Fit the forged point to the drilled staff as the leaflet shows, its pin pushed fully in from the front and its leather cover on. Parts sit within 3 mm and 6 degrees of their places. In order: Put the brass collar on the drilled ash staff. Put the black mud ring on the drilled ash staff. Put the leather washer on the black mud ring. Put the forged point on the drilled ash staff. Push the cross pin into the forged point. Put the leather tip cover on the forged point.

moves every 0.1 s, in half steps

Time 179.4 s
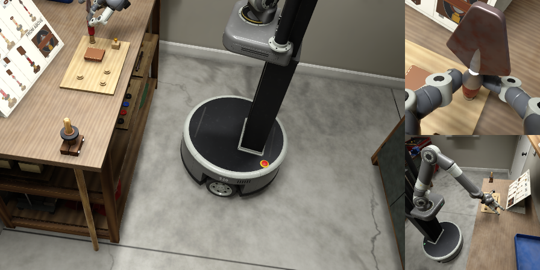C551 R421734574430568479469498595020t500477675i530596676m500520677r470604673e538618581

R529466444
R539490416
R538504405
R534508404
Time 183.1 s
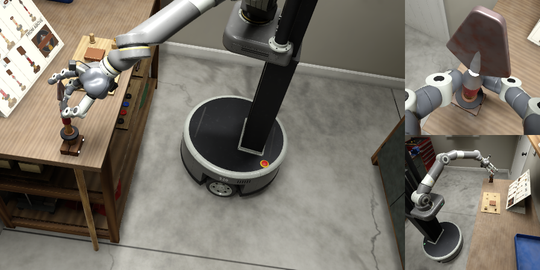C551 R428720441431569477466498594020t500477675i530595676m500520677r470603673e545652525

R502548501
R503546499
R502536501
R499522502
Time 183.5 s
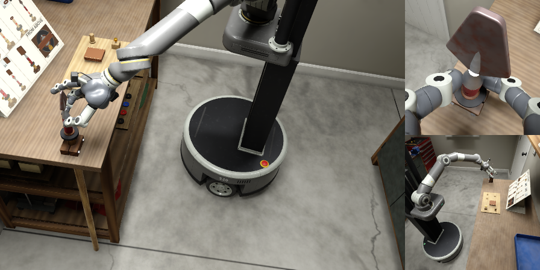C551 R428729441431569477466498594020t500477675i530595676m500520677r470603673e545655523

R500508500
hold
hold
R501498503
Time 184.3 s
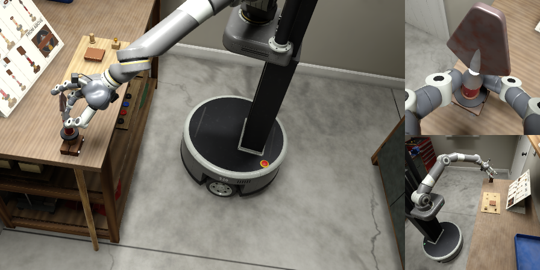C551 R428730441431569477466498594021t500477675i530595676m500521677r470604673e545656523

Rt500498500m500502500r500499501
Rt500497500m500503500
Rt500496500m500504500
Rt500493500i500514492m500507500r500510493
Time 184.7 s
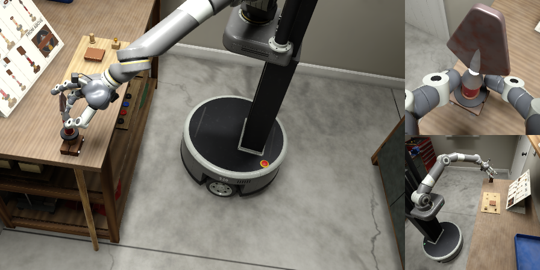C551 R428730441431569477466498594028t500473676i530595676m500525678r470604673e545655523

Ri500517491r500511492
R500500500i500517490r500517487
Ri500515490r500512491
Ri500514490r500510492
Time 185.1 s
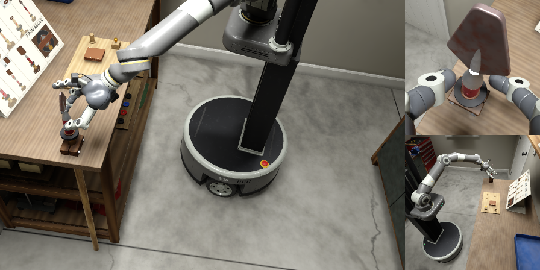C551 R428730441431569477466498594038t500468676i530615664m500530678r470621661e545656523

Rt500499500
Ri500506495r500502498
Ri500503497r500502498
hold
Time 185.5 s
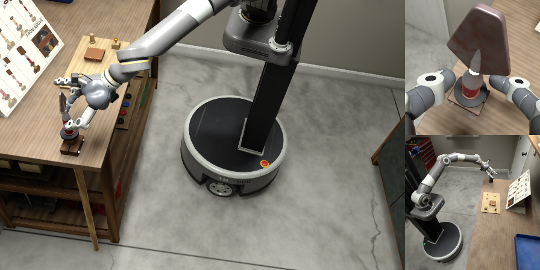C551 R428730441431569477466498594039t500468676i530624658m500530678r470622659e545656523

R504498501
R517494506
R533490515501502498500t500504500m500497500
R552484534502508494500t500505500m500496500
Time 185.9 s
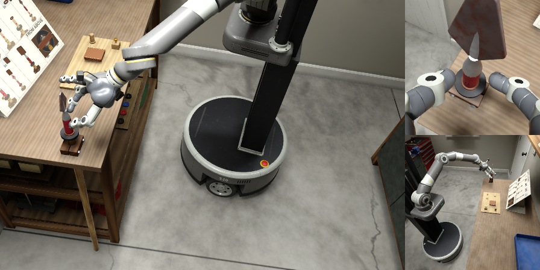C551 R434729444432570478467498595037t500469676i530625657m500529678r470622659e548652523

R559482556506516489500e542446518
R550482578508526484500t500504500m500496500e527450526
R534486592508530477500t500502500i500499501r500502498e513458530
R524490597506532475500t500506498i500495504m500490497r500499500
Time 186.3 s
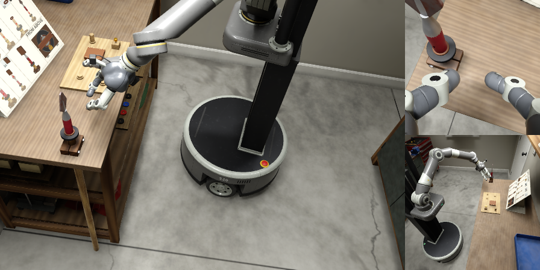C551 R444725461439579493485497599028t500473676i530624657m500525677r470622660e555641529

R520492597504532476500t500502500i500500501m500498500r500502498
R517492599504532476500t500506499i500496503m500492498r500501499
R513492599505532474500t500498501i500503498m500504502
R511494599502532475500t500498501r500505496
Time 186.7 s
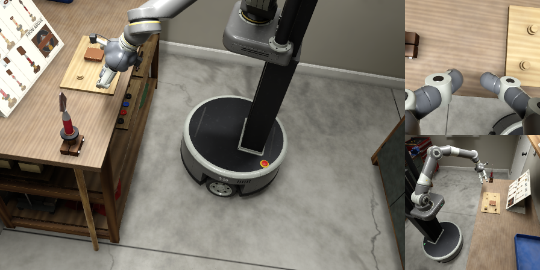C551 R448724480451587505505497600019t500477675i530622659m500519676r470619662e555634536

R510496596500532475500
R510498596498532474500
R506500595498532476500r500503497
R503500596496532475500
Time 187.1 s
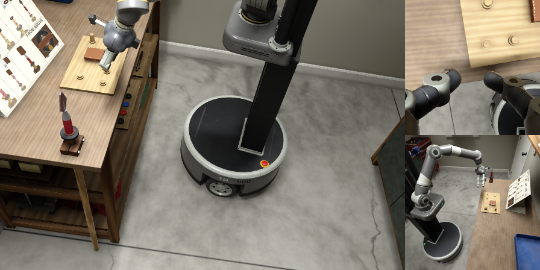C551 R450724501469594513528496596026t500474676i530625657m500524678r470624658e551629543

R502502596494532475500r500501499
R500506595493530477500
R498510592492530478500
R495514589491530478500
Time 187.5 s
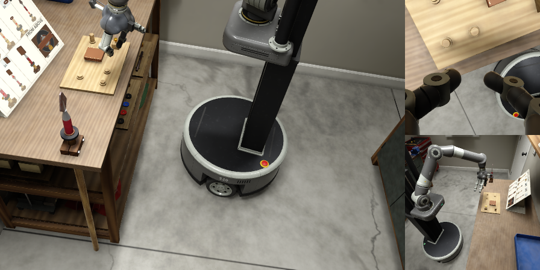C551 R451725522488599512549495587026t500474676i530625657m500524678r470625657e546627551

R491516588490532480500
R489520589487532481500
R490522587487530481500
R488526587485530482500
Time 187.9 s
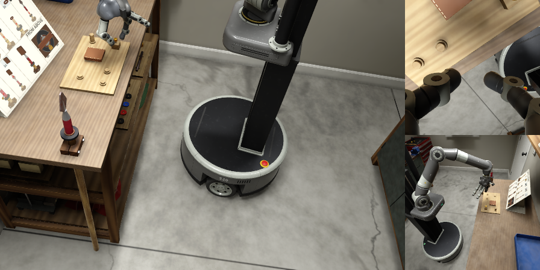C551 R450730543507600502569494572026t500474676i530625657m500524678r470625657e537627558

R485530582485530482500
R481534580484530484500
R480536578484530486500
R481536574481530487500
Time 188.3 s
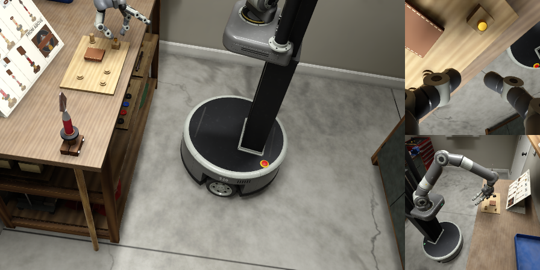C551 R447737558516598489582493557026t500474676i530625657m500524678r470625657e527631567

R483534568483528488500
R487528552486522491500
R491518533491514495500
R497508516496506499500
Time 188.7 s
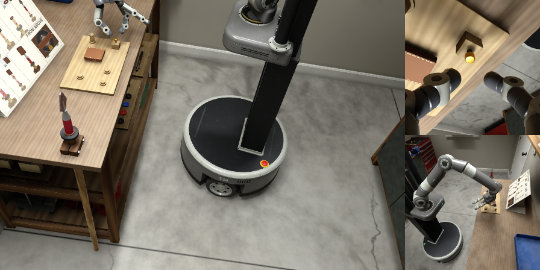C551 R444743570520595475590492543026t500474676i530625657m500524678r470625657e519635574

hold
hold
hold
R498518499
R496538499
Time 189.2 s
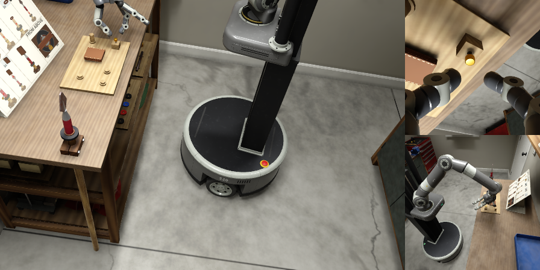C551 R444744570519595475590493543026t500474676i530625657m500524678r470625657e518636574

R497544501
R499536502
R500518500
hold
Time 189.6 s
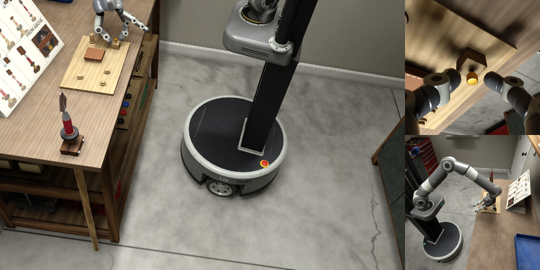C551 R443752570520595475590493543026t500474676i530625657m500524678r470625657e515639574

hold
Rt500504500m500496500
Rt500505500m500495500
Rt500505500
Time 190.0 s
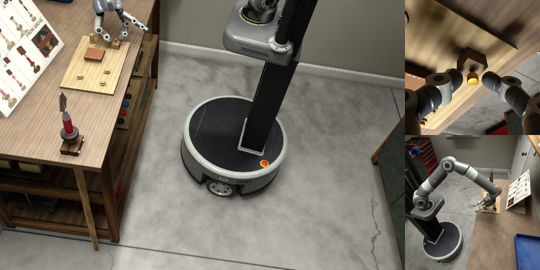C551 R443752570520595475590493543022t500476676i530625657m500521678r470625657e515639574

Rt500505500m500495500
Rt500505500m500495500
Rt500505500m500495500
Rt500505500m500495500
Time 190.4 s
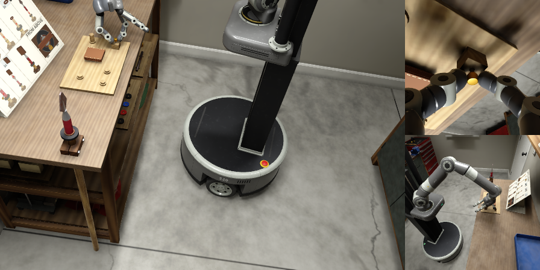C551 R443752570519595475590493543011t500482676i530625657m500516678r470625657e515639574

Rt500501499m500498499
Rt500503498i500497502m500494497r500495504
Ri500494505r500493506
Rt500504499i500493506m500493498r500493506
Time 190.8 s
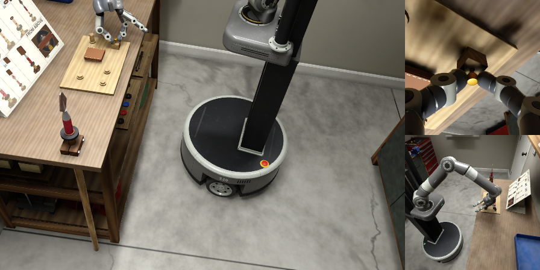C551 R443752570519595475590493543010t500482675i530621660m500515678r470620661e515639574

Ri500492506r500492506
Ri500492506r500492506
Ri500493505m500494498r500492506
Ri500492505r500492505
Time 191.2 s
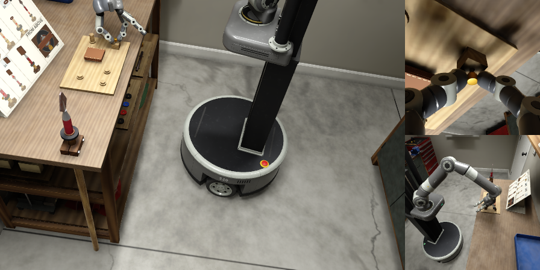C551 R443752570519595475590493543010t500482676i530612667m500515678r470612667e515639574

R500498500
R500486500
R500472500i500497502r500498501
R502462501
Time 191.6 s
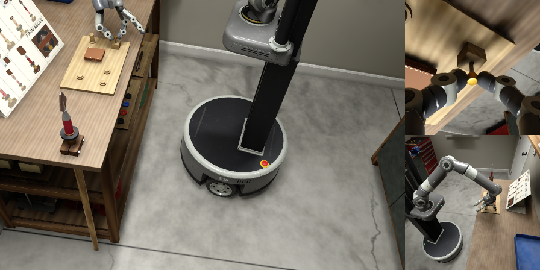C551 R443748570519595475590493543010t500482676i530607670m500515678r470606670e516638574

R502460501
R500474500
hold
hold
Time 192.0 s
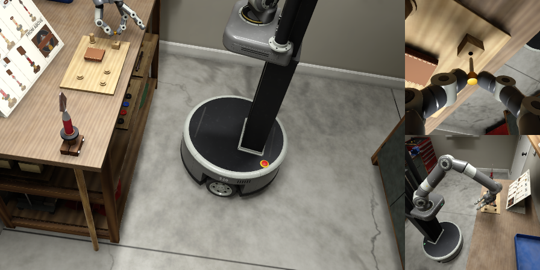C551 R443743570519595475590493543010t500482676i530606671m500515678r470606670e518635574

hold
R500488494502498501500t500506498m500493497
R501478479505496504500t500509497i500499500m500487495r500499501
R501484446514490509500t500512495i500495502m500483492r500495503
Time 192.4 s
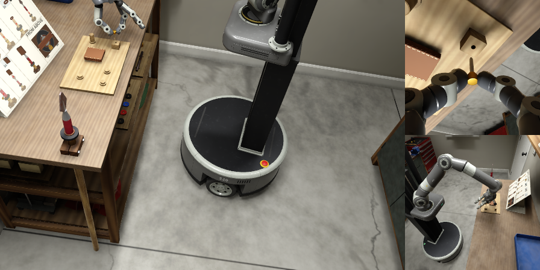C551 R443741567518596478589493544009t500483676i530605671m500515678r470606671e520634573

R502498414521484513500i500494503r500493504
R502504393525480515500i500493504m500482492
R504502389526480517500i500494503r500494503
R505494392525480519500r500495502
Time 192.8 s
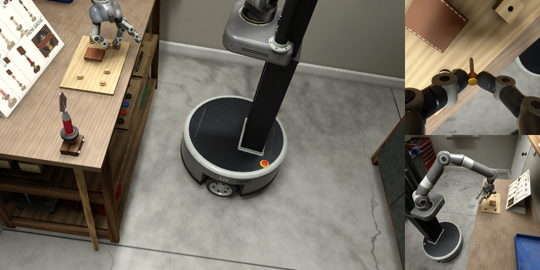C551 R443741544508600498583494556008t500483676i530597675m500514678r470598675e527635558

R507488393523480518500
R507484391523480520500i500498501m500483493
R506480394522480522500
R508474395522480522500
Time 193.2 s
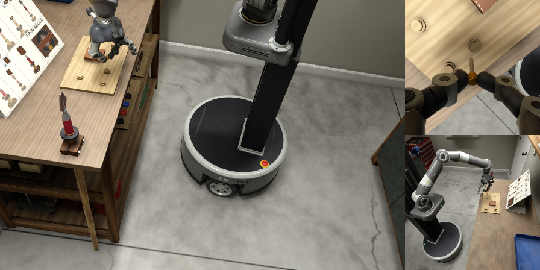C551 R444737521492598516574495567008t500483676i530595676m500515678r470595676e537638544

R509472398522480522500
R509470398520480523500
R509466399519480525500
R510462400517480525500
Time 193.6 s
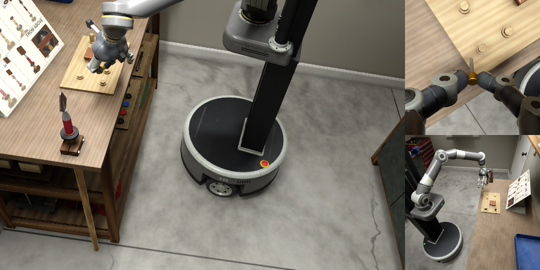C551 R445731501475593527565496576008t500483676i530595676m500515678r470595676e546644531

R510462402517482525500
R509460404516482527500
R509460404516480529500
R511460405516480529500
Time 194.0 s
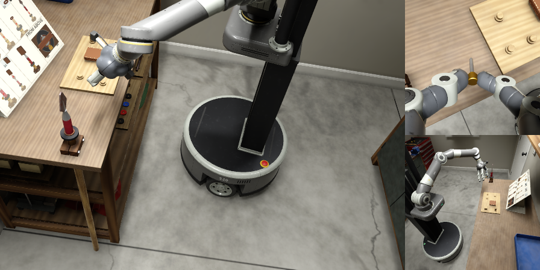C551 R446721480453582532554497584008t500483676i530595676m500515678r470595676e553653521

R509460406514480528500
R507464403513480530500
R507470403511480529500
R506488401511480529500
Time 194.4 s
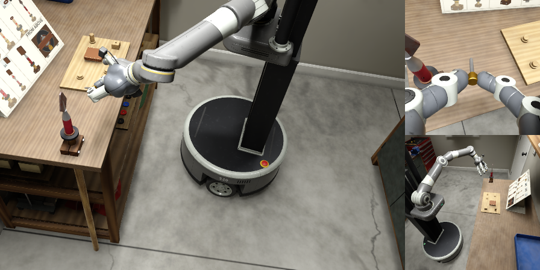C551 R448712455430565531539498592008t500483676i530595676m500515678r470595676e557665513

R500508405509480530500
R496546423508480532500
R493578445508480532500
R491596470507480530500
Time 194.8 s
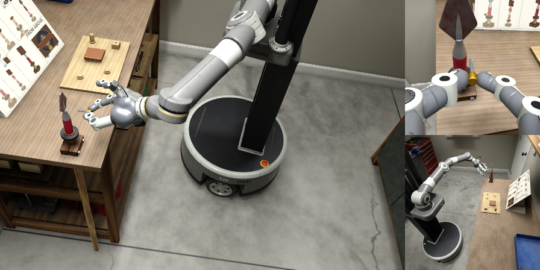C551 R447724440414544524526499597008t500483676i530595676m500515678r470595676e559683507

R489596490503482528500
R491576501501486522500
R494548504502490513500
R496524505502496507500
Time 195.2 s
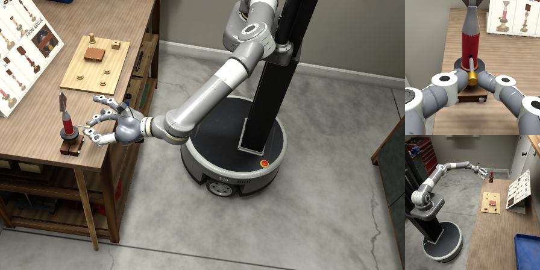C551 R445737439406531516517500599008t500483676i530595676m500515678r470595676e569691503

hold
hold
hold
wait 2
R499500504
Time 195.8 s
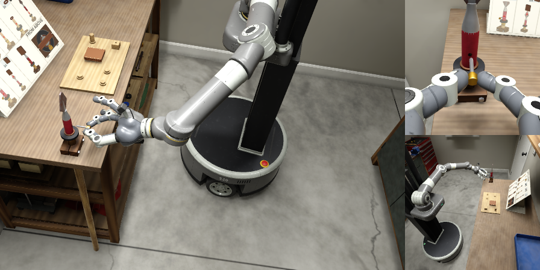C551 R445738439406531516517500599008t500483676i530595676m500515678r470595676e569692503

hold
hold
R500500500
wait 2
R494502500498498499500
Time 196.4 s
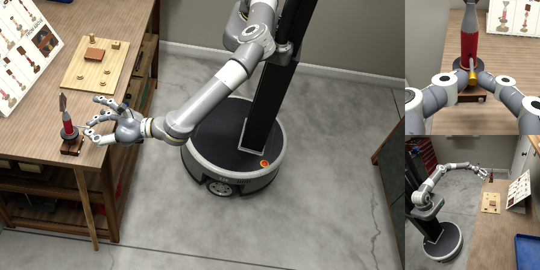C551 R445738439406531516517500599008t500483676i530595676m500515678r470595676e569692503

R490504499
R485504501
R483502501
R481498500
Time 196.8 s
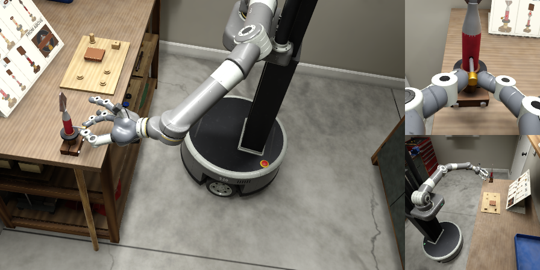C551 R442739439406531515516501599008t500483676i530595676m500515678r470595676e567693503

R480498502
R475500504
R473500504
R476500502
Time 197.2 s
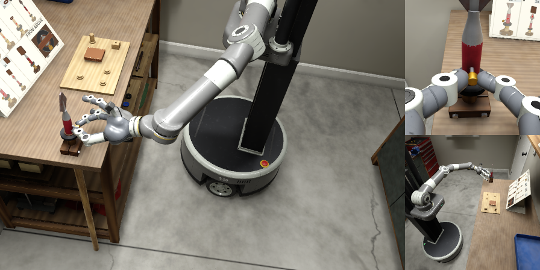C551 R436739440406531516517500599008t500483676i530595676m500515678r470595676e561694504

R480500502
R487498502
hold
hold
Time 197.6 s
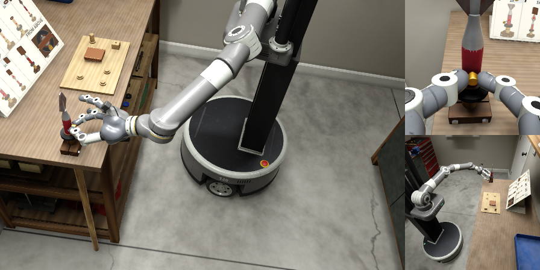C551 R434739440406531515516501599008t500484675i530595676m500515678r470595676e559696505

hold
Rt500508497m500487495r500499500
Rt500503499m500495499r500499500
Rt500499500m500501500r500501500
Rt500498500m500502500r500501500
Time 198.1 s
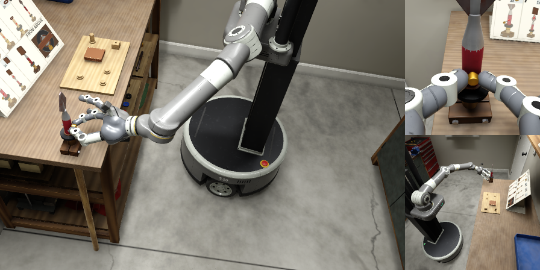C551 R434739440406531515516501599010t500483676i530595676m500516678r470595676e559695505

Rt500496500m500503500
Rt500495500m500504500
Rt500492500i500514493m500506500r500514492
Rt500494500i500520489r500517491
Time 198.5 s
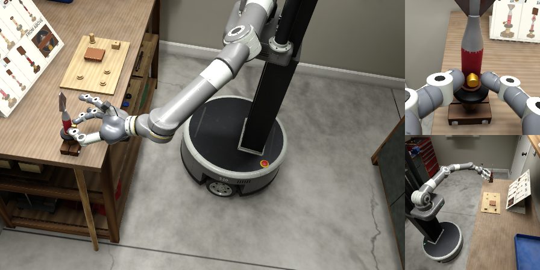C551 R434739440406531515516501599021t500477676i530601673m500521678r470601673e559696505

Ri500522486r500517490
Ri500516489r500515490
Ri500512491r500513490
Rr500510492
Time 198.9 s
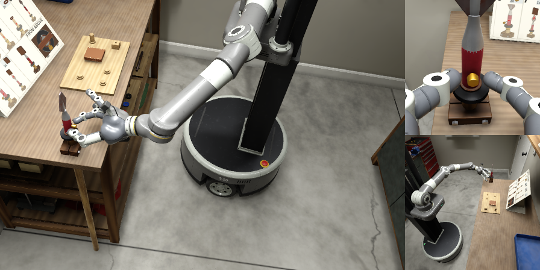C551 R434739440406531515516501599026t500474676i530622659m500523678r470620661e559696505

Ri500504497r500506495
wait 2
Ri500502498
Ri500502498
R501498498
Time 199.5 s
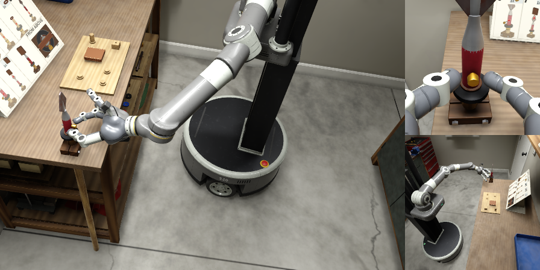C551 R434739440406531515516501599026t500474676i530623659m500523678r470625657e559696505

hold
Ri500503497
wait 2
R517496499t500492500m500509500
R534490499501500498500t500483500m500517500
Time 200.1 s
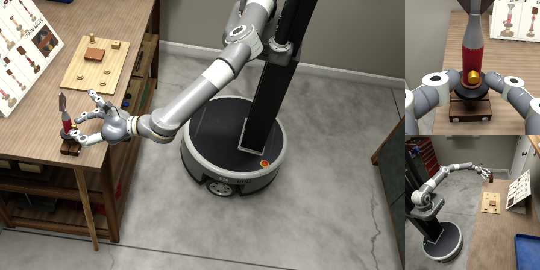C551 R436738439406532515516500599032t500471676i530622659m500527678r470625657e560695505

R552476507499500491500t500477500m500523500
R556470527498500480500t500482500m500517500
R540468556498498470500e554384516
R516472579498498463500e525378532
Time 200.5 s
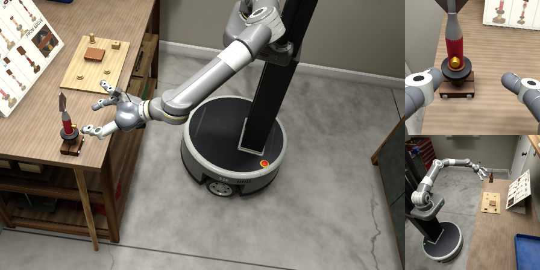C551 R446733445411544513515500599069t500453676i530622659m500546678r470625657e573677505

R499476590496500461500e491378546
R492482592496500461500e466382558
R490486592496500461500
R488490593497500459500
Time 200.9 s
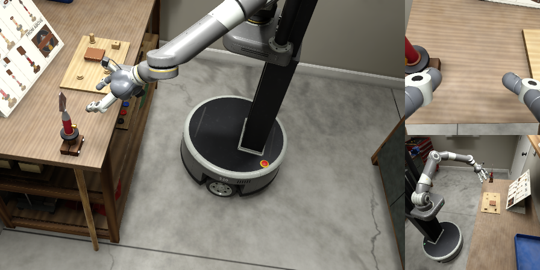C551 R445730465427567511514499599072t500451676i530622659m500547678r470625657e568651517

R485494594499500460500
R483498594498500461500
R483504594496500461500
R483508595497500459500
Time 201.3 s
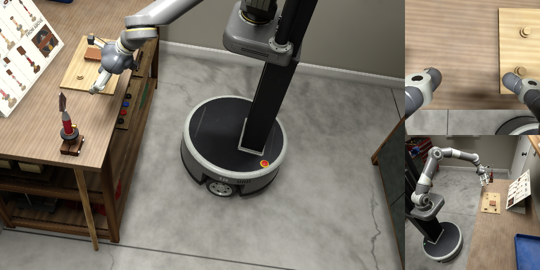C551 R443730488452587509512497599072t500451676i530622659m500547678r470625657e555637533

R479512599497500459500
R478518598499502460500
R476522597499502460500
R476526597497500459500
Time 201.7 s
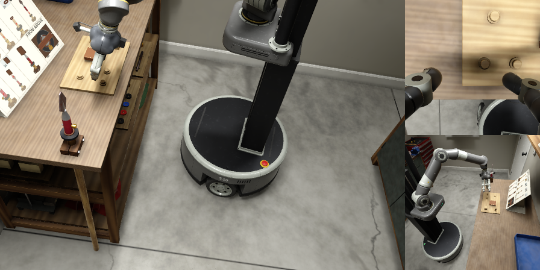C551 R439734509479598507511495599072t500451676i530622659m500547678r470625657e539635545

R475530599496500461500
R475532599498500461500
R475534599499502460500
R475536599499502460500
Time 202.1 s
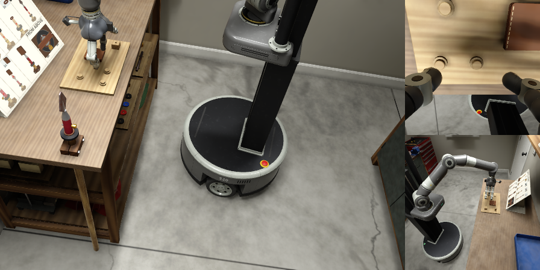C551 R436740528504600505510494599072t500451676i530622659m500547678r470625657e522642555

R474538601498500461500
R475536593499500466500
R480528571501502473500
R489518545500502481500
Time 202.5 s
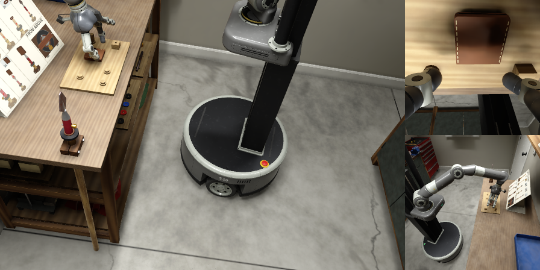C551 R431748548531595504509493599072t500451676i530622659m500547678r470625657e505658564

R497508522
hold
hold
hold
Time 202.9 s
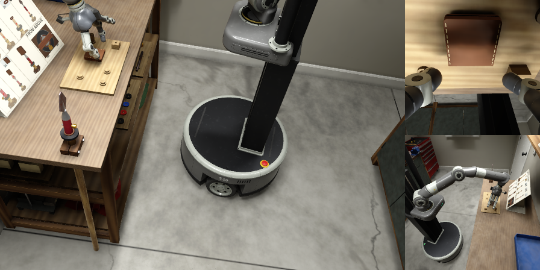C551 R431748550533594504509493599072t500451676i530622659m500547678r470625657e503661566

R494500500499500504500
R489498501499498510500
R480496504500498519500
R474494502497498527500
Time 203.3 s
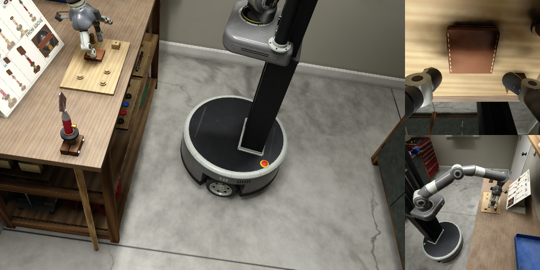C551 R427748550523597504508494600072t500451676i530622659m500547678r470625657e505658566

R472498503497498528500
R471504505497500528500
R476520502498500525500
R482532502499500521500
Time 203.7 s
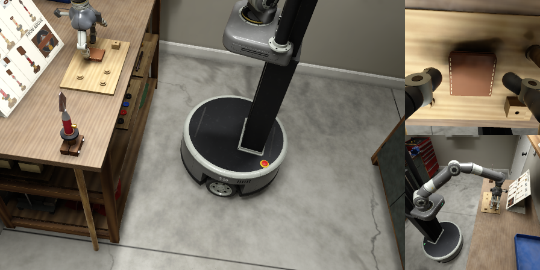C551 R421751551505600502508498600072t500451676i530622659m500547678r470625657e510650565

R489538501
R496534501
R499522502
hold
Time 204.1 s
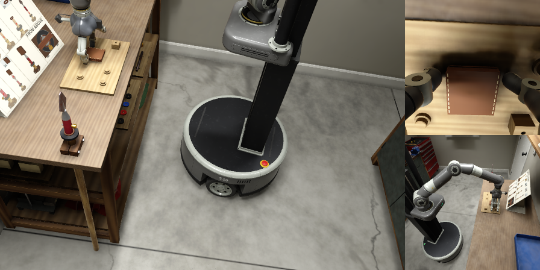C551 R420757551502600502508498600072t500451676i530622659m500547678r470625657e510651565

R502500501
Rt500504500i500502498m500496500
Rt500506500m500494500
Rt500504500i500501499m500495499r500499501
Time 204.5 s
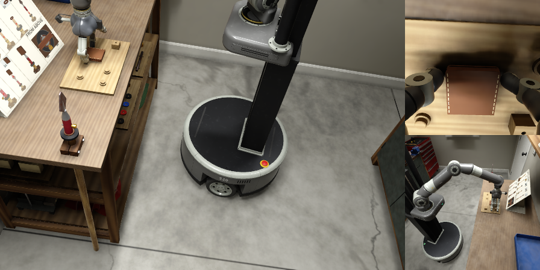C551 R420757551501600502508498600065t500454676i530622660m500543678r470625657e510651564

Rt500503500i500503497m500497500r500500499
Rt500505500m500495500
hold
Rt500501500m500499500
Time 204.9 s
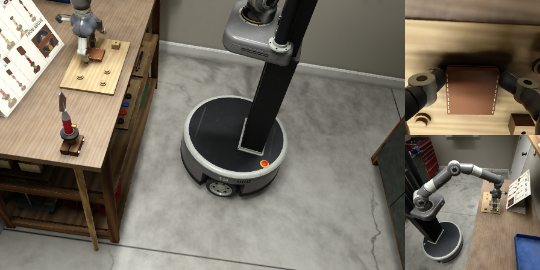C551 R420757551501600502508498600061t500457676i530621660m500541678r470620661e510651564

Rt500503500i500502498m500495499r500503497
Rt500505499i500498502m500490498r500499501
Ri500494505r500495504
Rt500507499i500492506m500490498r500493505
Ri500492506r500493505
Ri500493505r500496503
